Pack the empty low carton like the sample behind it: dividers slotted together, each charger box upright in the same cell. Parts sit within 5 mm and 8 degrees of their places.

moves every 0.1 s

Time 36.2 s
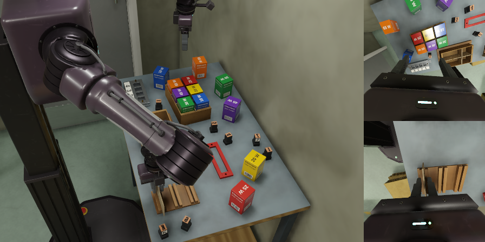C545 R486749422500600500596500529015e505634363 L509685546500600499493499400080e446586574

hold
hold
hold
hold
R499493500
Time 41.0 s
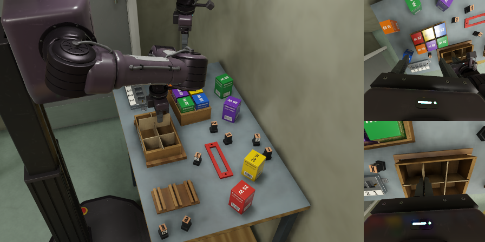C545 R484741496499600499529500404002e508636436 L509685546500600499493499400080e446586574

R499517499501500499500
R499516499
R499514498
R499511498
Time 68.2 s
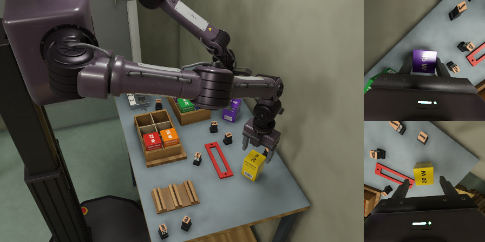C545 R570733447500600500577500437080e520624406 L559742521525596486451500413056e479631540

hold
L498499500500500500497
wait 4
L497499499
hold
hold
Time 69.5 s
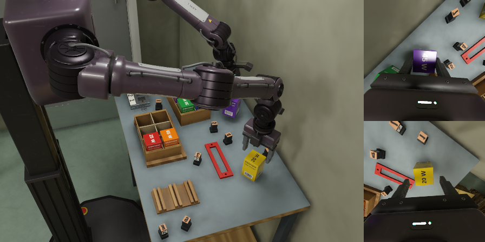C545 R570733447500600500577500437080e520624406 L558735521525596486451500413055e479625545

L493446497500493500500
L485450494500486501500
L473464489500474501500
L462481483500462500500
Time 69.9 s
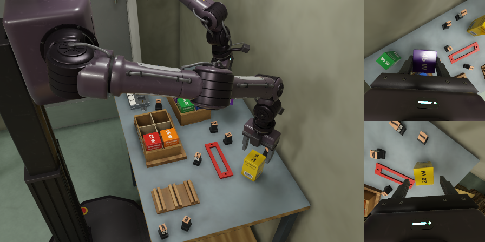C545 R570733447500600500577500437080e520624406 L550714517527596495480500402055e474613555

L455492480500455500500
L453498479500453500500
L453500479500453501500
L453500479500453501500
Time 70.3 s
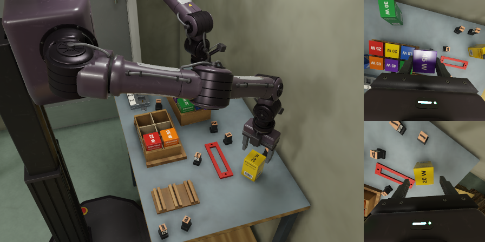C545 R570733447500600500577500437080e520624406 L530712508524596514549500413055e473617556

L453501480500455500500
L454501480500457500500e515506475
L454500480500457501500e518492472
L453500479500455501500e519483468
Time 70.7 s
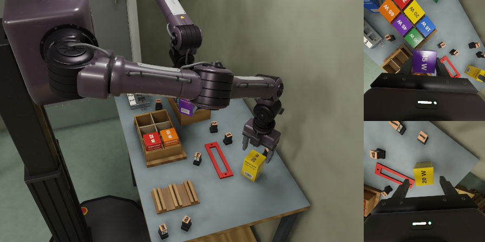C545 R570733447500600500577500437080e520624406 L510712499511596525592499462055e479619546

L451500478500455501500e516483470
L453500479500457501500e513481472
L458500481500461501500e510480476
L470500487500473501500e505483483
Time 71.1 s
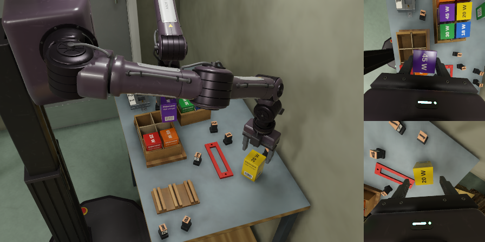C545 R570733447500600500577500437080e520624406 L492712490495596527598499521055e485611535

L483500493500485501500e503489488
L492500498e502491495
L497500500e501491496
L499505500e501497495
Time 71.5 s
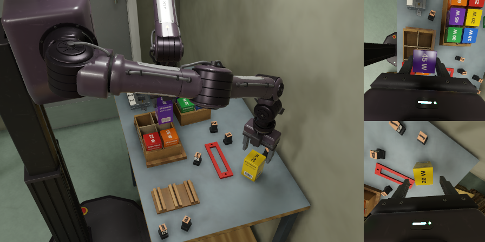C545 R570733447500600500577500437080e519624407 L489713490492596527596500530055e486606531

L498508500500500500500e501501496
L499504500e501499497
Le500500499
Re500500507
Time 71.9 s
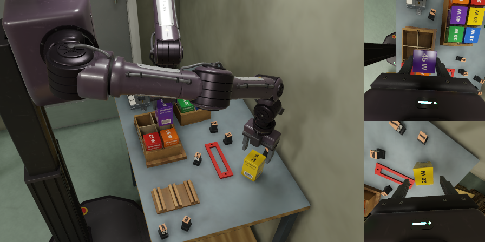C545 R570733447500600500577500437080e520624406 L489715489492596527595500530055e486606530

hold
hold
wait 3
L499499501
hold
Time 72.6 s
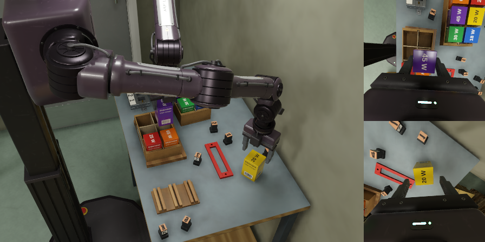C545 R570733447500600500577500437080e520623406 L489715489492596527596500530055e486606530

hold
L499500500
L499503500
L499507501
L499515502
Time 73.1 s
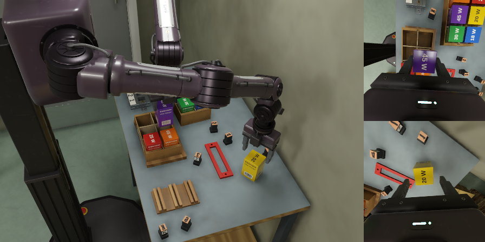C545 R570733447500600500577500437080e520623406 L489717489492596526596500530055e486607529

L499523501
L499528500
L499530501
L499530501
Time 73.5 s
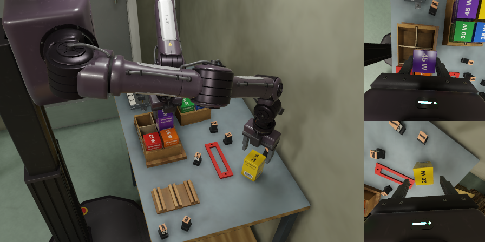C545 R570733447500600500577500437080e520623406 L490729490492596527596500530055e487615527

L500528501
L501523501
L500517500e497518501
L499509501e496515506
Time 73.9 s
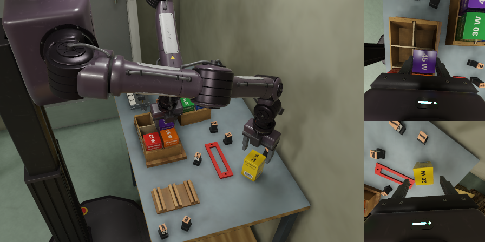C545 R570733447500600500577500437080e520623406 L490740490492596527596500530055e486624525

L498503501e498506503
L499501500
hold
L499499500499500500500
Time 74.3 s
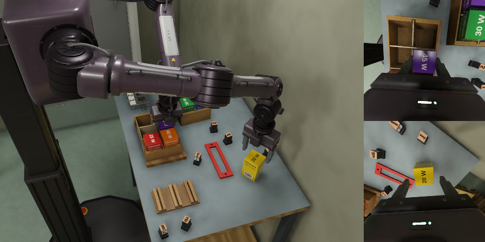C545 R570733447500600500577500437080e520623406 L490741490492596527596500530055e486626525

hold
hold
L498499501500500500512
hold
L499499500
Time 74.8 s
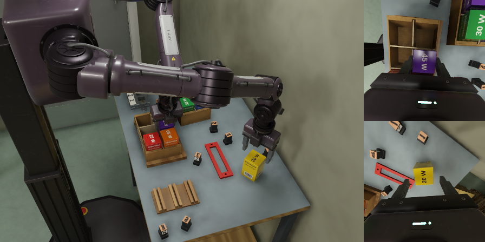C545 R570733447500600500577500437080e520623407 L490741490492596526596500530055e486625526

hold
hold
hold
L499498501
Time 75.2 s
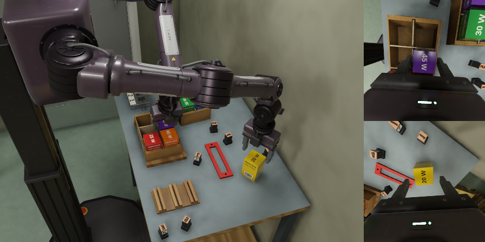C545 R570733447500600500577500437080e520623407 L490741490492596526596500530067e486625526

L499493501
L499485501
L502470504500502500500
L506458509501505500513
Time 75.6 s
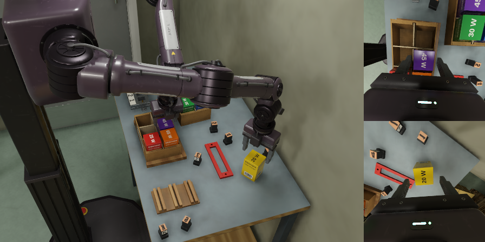C545 R570733447500600500577500437080e520623407 L491734491492596526596500528067e486621529

L516461521501511500500
L527472533502517500500e496469517
L536485542503521500500e495474515
L540495546503524500500
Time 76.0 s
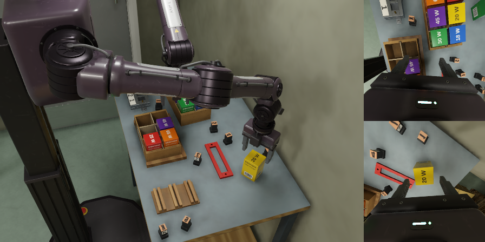C545 R570733447500600500577500437080e520623406 L502721504499595530600500505080e484607536

L542499548503525500500e490500525
L542499547503526500500e487509530
L541500548503526499500e485511530
L542500548503526498500e485511528
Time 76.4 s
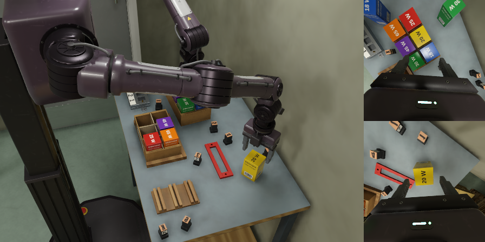C545 R570733447500600500577500437080e520623407 L522721525511594532594500467080e479609548

Re499502505 L541499547502526498500e484511526
Re499502505 L542498546502526498500e485508521
L542499545502526498500e487508517
L540499542502525498500e490510512
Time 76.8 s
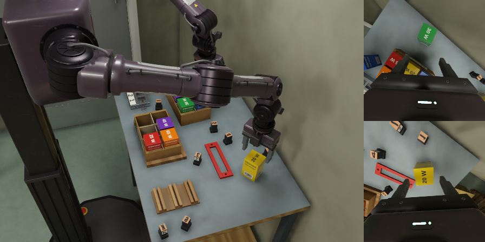C545 R570733447500600500577500437080e520623406 L541721546525593528574500433080e472612558

L535499537502521497500e492511509
L527502529501517497500e496516504
L516513517501511498500e501520497
L507524506501506499500e504521491
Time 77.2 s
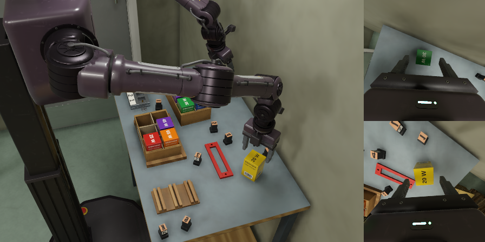C545 R570733447500600500577500437080e520623406 L553723559534591522555500416080e469617561

L501525500
L499517498
L498508498
hold
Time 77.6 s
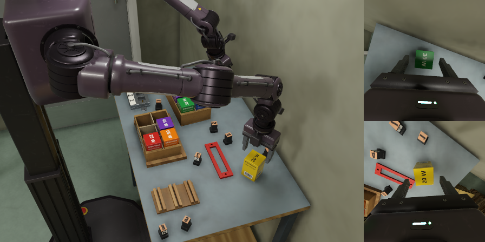C545 R570733447500600500577500437080e520623406 L554732560534591522553501415080e470623558

L498499499
hold
hold
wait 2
L499499498
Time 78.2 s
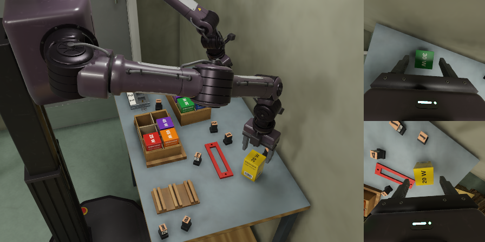C545 R570733447500600500577500437080e520623406 L554732560534591522553500415080e470623558

hold
hold
hold
L499502500499502500500
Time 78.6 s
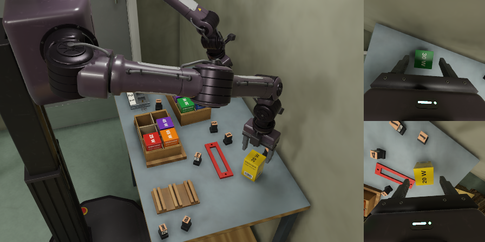C545 R570733447500600500577500437080e520623406 L554732559534591522553500415080e470623558

L499507500499503500500
L498515500500502500500
L499521499
L499517499
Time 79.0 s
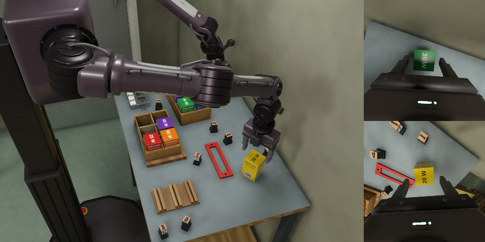C545 R570733447500600500577500437080e520623406 L554740559535592520551500414080e471627556

L499510499500500500474
L498504500
L498502499
hold
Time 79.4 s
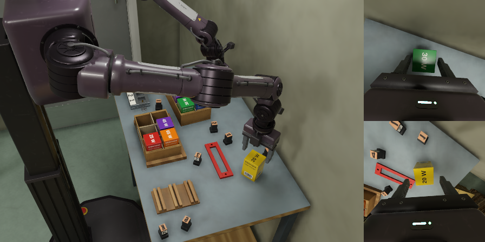C545 R570733447500600500577500437080e520623406 L554742559535592520551500414064e471630555

hold
hold
L499499500500500499497
hold
